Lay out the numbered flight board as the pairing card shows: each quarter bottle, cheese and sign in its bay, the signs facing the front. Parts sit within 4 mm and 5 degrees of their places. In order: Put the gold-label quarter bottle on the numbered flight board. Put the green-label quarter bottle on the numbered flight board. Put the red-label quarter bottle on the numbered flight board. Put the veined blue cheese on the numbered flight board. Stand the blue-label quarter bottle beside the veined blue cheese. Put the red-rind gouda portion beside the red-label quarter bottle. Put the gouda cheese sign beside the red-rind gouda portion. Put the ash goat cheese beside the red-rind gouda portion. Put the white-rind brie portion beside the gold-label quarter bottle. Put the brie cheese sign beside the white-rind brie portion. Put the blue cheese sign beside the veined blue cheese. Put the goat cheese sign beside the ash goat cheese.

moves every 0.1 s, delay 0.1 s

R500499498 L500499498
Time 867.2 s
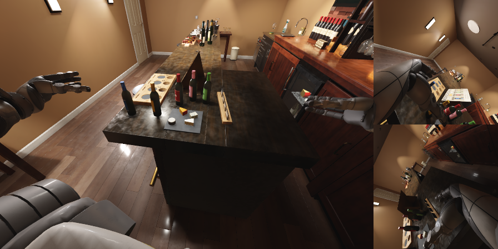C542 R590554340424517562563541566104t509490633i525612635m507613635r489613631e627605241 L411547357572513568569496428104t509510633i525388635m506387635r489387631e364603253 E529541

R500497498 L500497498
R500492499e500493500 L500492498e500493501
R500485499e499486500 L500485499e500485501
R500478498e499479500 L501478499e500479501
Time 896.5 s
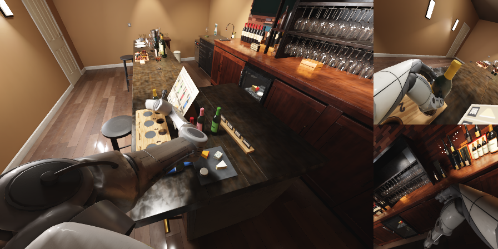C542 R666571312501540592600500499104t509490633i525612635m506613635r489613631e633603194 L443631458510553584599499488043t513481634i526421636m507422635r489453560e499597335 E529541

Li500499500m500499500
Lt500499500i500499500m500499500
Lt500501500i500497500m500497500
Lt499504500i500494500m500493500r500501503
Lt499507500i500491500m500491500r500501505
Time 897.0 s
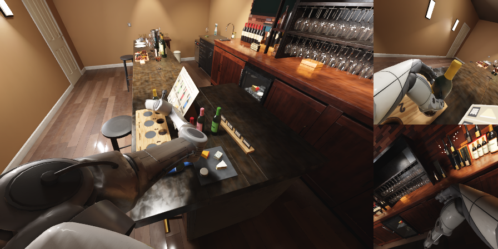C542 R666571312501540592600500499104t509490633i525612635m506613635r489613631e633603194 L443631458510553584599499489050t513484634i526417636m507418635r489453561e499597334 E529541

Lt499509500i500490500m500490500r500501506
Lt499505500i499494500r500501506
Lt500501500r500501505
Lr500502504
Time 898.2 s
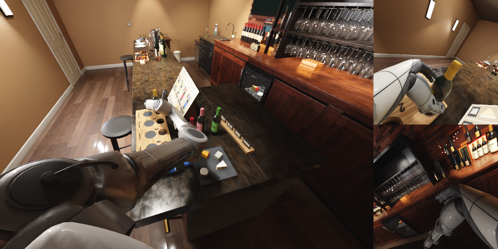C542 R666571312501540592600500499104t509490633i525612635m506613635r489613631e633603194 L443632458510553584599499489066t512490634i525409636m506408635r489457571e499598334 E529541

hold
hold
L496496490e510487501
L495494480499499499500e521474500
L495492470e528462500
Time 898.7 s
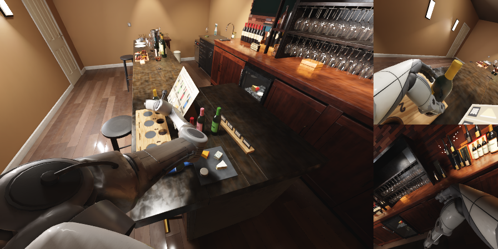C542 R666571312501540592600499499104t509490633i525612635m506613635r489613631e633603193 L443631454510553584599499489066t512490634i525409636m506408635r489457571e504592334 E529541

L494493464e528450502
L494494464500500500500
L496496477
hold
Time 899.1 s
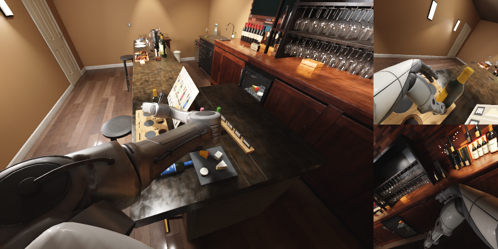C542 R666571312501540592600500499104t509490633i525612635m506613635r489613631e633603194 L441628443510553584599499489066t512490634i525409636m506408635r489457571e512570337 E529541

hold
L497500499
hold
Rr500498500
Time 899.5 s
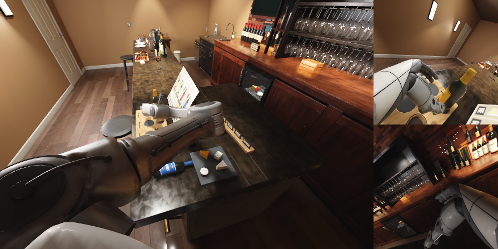C542 R666571312501540592600500499104t509490633i525612635m506613635r489613631e633603193 L442629442510554584599499489066t512490634i525409636m506408635r489457571e513570336 E529541

Rr499473500
Ri501500500r499442481
Rr500438454 L496499498
Rr501463446
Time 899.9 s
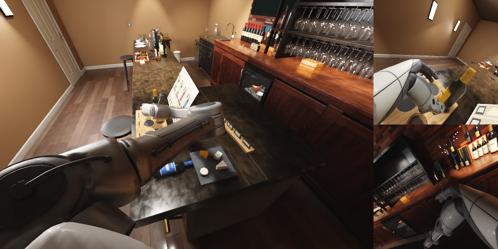C542 R666571312501540592600500499104t509490633i525612635m506613635r487566622e633603194 L441629442510554584599499489066t512490634i525409636m506408635r489457571e513570337 E529541

Rr502488465
Rr501498487
Rr501500493
B500500501
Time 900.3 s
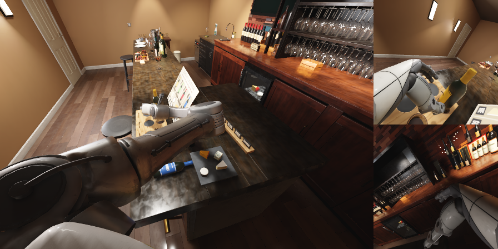C542 R666571312501540592600500499104t509490633i526612635m506613635r489543574e633603194 L441629442510554584599499489066t512490634i525409636m506408635r489457571e513569337 E529541

B500500507
B500500517
B500500529
B500499541
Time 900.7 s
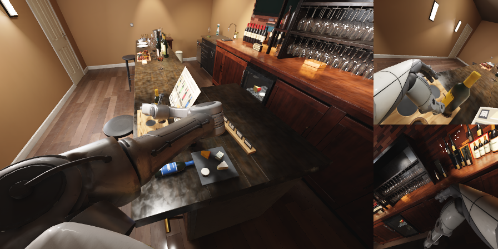C542 R666571312501540592600500499104t509490633i526612635m506613635r490544571e633603196 L441628442510554584599499489066t512490634i525409636m506408635r489457571e511570337 E529541

B500499552
B500499561
B499500569
B499499575
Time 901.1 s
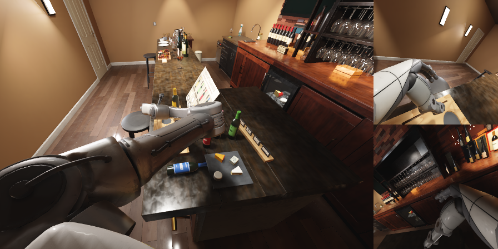C542 R665571312501540592600500499104t509490633i526612635m506613635r490544571e633603197 L441629442510554584599499489066t512490634i525409636m506408635r489457571e509570337 E529541

B500499580
B500499583
B500499583
B499499582
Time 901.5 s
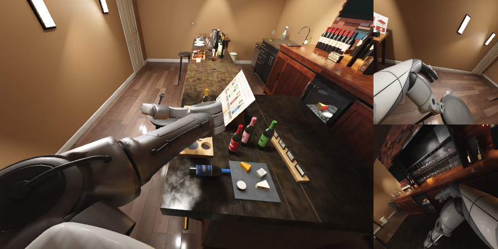C542 R666571312501540592600500499104t509490633i526612635m506613635r490544571e634603198 L441629442510554584599499489066t512490634i525409636m506408635r489457571e509569337 E529541

B500499579
B500499575
B500499568
B499500560
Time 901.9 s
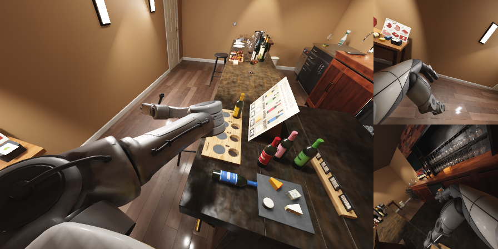C542 R666571312501540592600499499104t509490633i526612635m506613635r490544571e634603197 L441629442510554584599499489066t512490634i525409636m506408635r489457571e510569337 E529541

B500500550
B500500540
B500499529
B500500516
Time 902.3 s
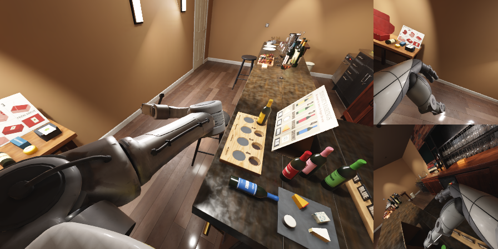C542 R666571312501540591600499499104t509490633i526612635m506613635r490544571e634603194 L442629442510554584599499489066t512490634i525409636m506408635r489457571e512569337 E529541

hold
hold
hold
hold
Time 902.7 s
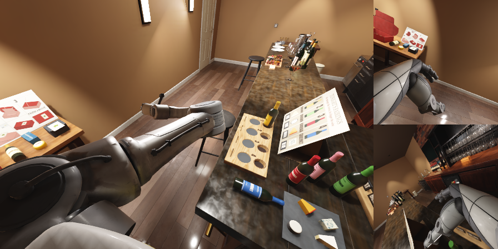C542 R666571312501540592600500499104t509490633i526612635m506613635r490544571e633603194 L441629442510554584599499489066t512490634i525409636m506408635r489457571e513569337 E529541

hold
E499500
E484501
L498499498 E457502
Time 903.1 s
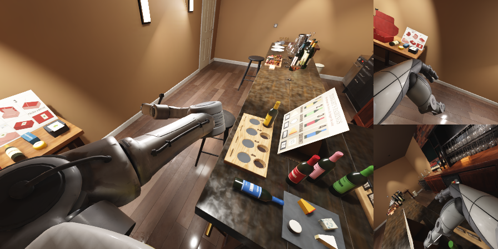C542 R665571314500540592600500500104t509490633i526612635m506613635r490544571e633603195 L439629441509554584600499490066t512490634i525409636m506408635r489457571e512569337 E529541

E421504
E390506
E371507
E369507
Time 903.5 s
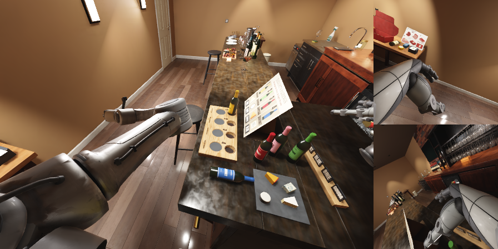C543 R622571370466540585593500537104t509490633i526612635m506613635r490544571e637602248 L365628405477554581596499528066t512490634i525409636m506408635r489457571e471569335 E507542

E384506
E415504
hold
hold
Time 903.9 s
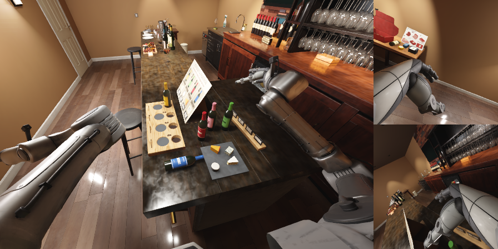C544 R554570410434540563569500572104t509490633i526612635m506613635r490544571e617602305 L305628336446554565576499565066t512490634i525409636m506408635r489457571e431569315 E482544

hold
hold
hold
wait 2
R501517492499502499500t501505501i500496501m500497500
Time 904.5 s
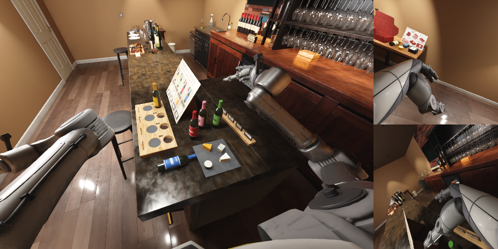C544 R551570410433540562568500573104t509490633i526612635m506613635r490544571e616602306 L304628333445554564575499566066t512490634i525409636m506408635r489457571e430569314 E482544

R503536486498504498500t501508501i500493501m500493500
R504547482498505498500t502510500i500491500m500490500e495528475
R504546483498505498500t502510500i500490500m500490500e495525475
R504546483498505498500t500499500i500498500m500499500e494524475
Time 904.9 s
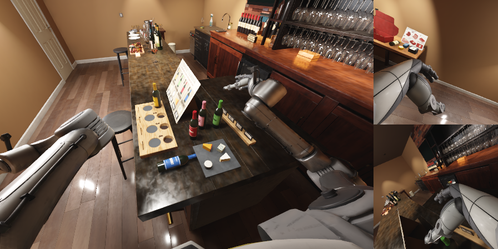C544 R553587405438544565573500569084t511501634i526601636m506603635r490544571e615612297 L304628333445554564575499566066t512490634i525409636m506408635r489457571e430569314 E482544

R504546483497505498500t500511501i500495501m500493500r500500499e492524475
R504546483497505498500t500502500i500500499m500498500r499500500e491524475
R504546484497505498500i500498499m500495500e490522475
R504546484497505498500t500498499i500499499r500500501e489521474
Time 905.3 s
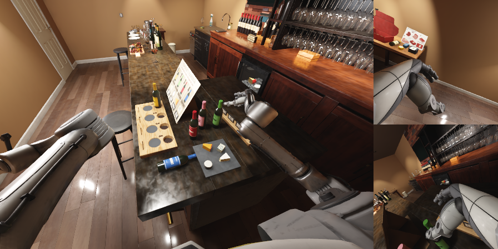C544 R555604400444547568577500564076t511506635i526598636m506598635r489544571e612621285 L304628333445554564575499566066t512490634i525409636m506408635r489457571e430569314 E482544

R504546483497505498500t500510500i500496501m500493500r500500499e488520474
R504546483498505498500t500499500i500498500m500499500r501500500e488518475
R504543485498505498500t500498500e488516477
R502527490r500500501
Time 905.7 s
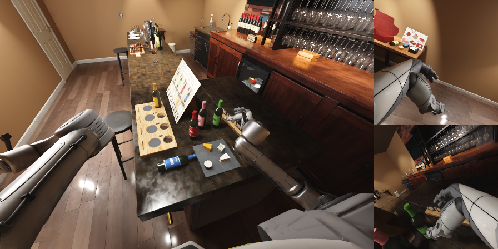C544 R557624393450551570581500558071t512508634i526596636m506595635r489544571e608629274 L304628333445554564575499566066t512490634i525409636m506408635r489457571e430569315 E482544

R500510495499501499500i500501500
hold
hold
hold
